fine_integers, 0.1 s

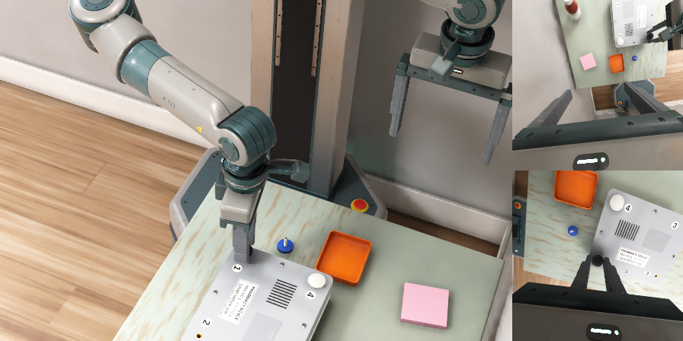R 610 169 86, 0 0 -100, 99 17 0, 29. L 483 429 331, 0 0 -100, 0 -100 0, 128. Camera 1424 527 1212, -63 -27 -73, -40 91 2
60992,16891,8560,20281,23984,-17,2871,48318,42869,33096,31403,-15,-33,12800

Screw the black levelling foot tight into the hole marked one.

60959,16868,8539,26915,16192,-43,2481,48325,42825,33113,31417,-20,-14,12800
